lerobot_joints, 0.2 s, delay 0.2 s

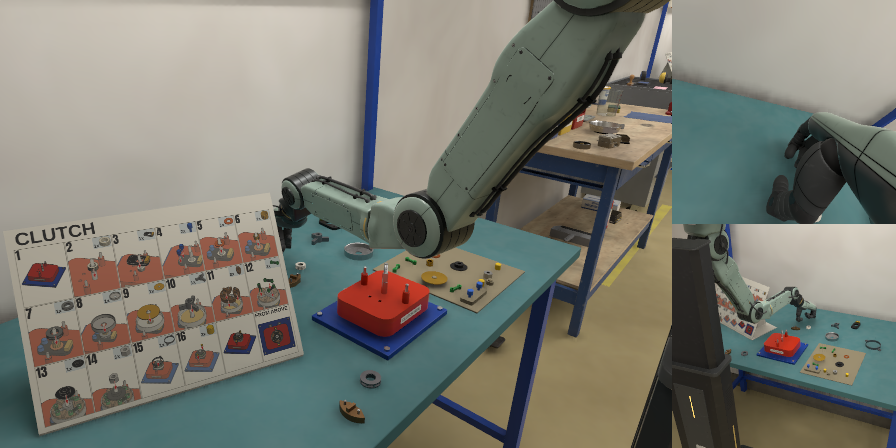R joints 13 23 66 -12 -51 30, 736 -155 17, 10 8 -99, 81 -59 3, 18, tips 23 30 129, 23 82 130, 8 52 90, -14 48 80. Torso joints 786. Base. Camera -50 635 587, 55 -73 -39, -79 -61 3
{"j1.pos": 12.6, "j2.pos": 23.3, "j3.pos": 65.7, "j4.pos": -11.8, "j5.pos": -51.2, "j6.pos": 29.9, "grip.pos": 15, "thumb_x.pos": 22.6, "thumb_y.pos": 30.3, "thumb_z.pos": 128.6, "index_x.pos": 23.2, "index_y.pos": 81.8, "index_z.pos": 130.1, "middle_x.pos": 7.8, "middle_y.pos": 52.1, "middle_z.pos": 89.8, "ring_x.pos": -13.6, "ring_y.pos": 48.5, "ring_z.pos": 79.7, "t1.pos": 785.8, "forward.pos": 0.0, "left.pos": 0.0, "turn_left.pos": 0.0}

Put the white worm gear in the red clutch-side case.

{"j1.pos": 18.3, "j2.pos": 18.4, "j3.pos": 75.7, "j4.pos": -1.0, "j5.pos": -54.9, "j6.pos": 12.3, "grip.pos": 15, "thumb_x.pos": 22.6, "thumb_y.pos": 30.1, "thumb_z.pos": 128.7, "index_x.pos": 23.2, "index_y.pos": 81.9, "index_z.pos": 130.1, "middle_x.pos": 7.8, "middle_y.pos": 52.2, "middle_z.pos": 90.3, "ring_x.pos": -13.5, "ring_y.pos": 48.5, "ring_z.pos": 79.6, "t1.pos": 785.8, "forward.pos": 0.0, "left.pos": 0.0, "turn_left.pos": 0.0}
